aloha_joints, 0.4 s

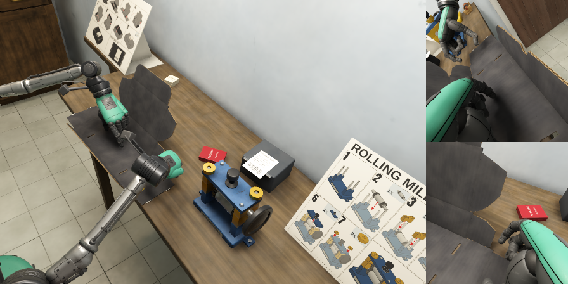R joints 62 35 -32 77 67 -68 17, 668 -186 856, -9 46 -88, 99 16 -2, 41, tips 15 9 117, 15 86 118, 6 44 74, -10 40 66, -22 39 60. L joints 78 12 -43 52 77 -85 -61, 637 43 835, 1 0 -100, -4 100 0, 59, tips 15 3 124, 15 -97 125, 6 -44 74, -10 -41 66, -21 -39 59. Torso joints 170. Base. Camera 377 -727 1559, 49 53 -69, 78 -62 7
[1.355, 0.214, -0.755, 0.915, 1.352, -1.477, -1.073, 0.61, 0.015, 0.003, 0.124, 0.015, -0.097, 0.125, 0.006, -0.044, 0.074, -0.010, -0.041, 0.066, -0.021, -0.039, 0.059, 1.085, 0.619, -0.556, 1.336, 1.173, -1.184, 0.302, 0.43, 0.015, 0.009, 0.117, 0.015, 0.086, 0.118, 0.006, 0.044, 0.074, -0.010, 0.040, 0.066, -0.022, 0.039, 0.060, 0.170, 0.000, 0.000, 0.000]

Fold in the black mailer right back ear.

[1.341, 0.207, -0.764, 0.884, 1.345, -1.466, -1.094, 0.46, 0.017, -0.013, 0.126, 0.017, -0.081, 0.127, 0.006, -0.044, 0.074, -0.010, -0.041, 0.065, -0.021, -0.040, 0.060, 1.046, 0.585, -0.587, 1.402, 1.101, -1.151, 0.393, 0.43, 0.015, 0.009, 0.117, 0.015, 0.086, 0.118, 0.006, 0.044, 0.074, -0.010, 0.040, 0.066, -0.021, 0.039, 0.060, 0.169, 0.000, 0.000, 0.000]
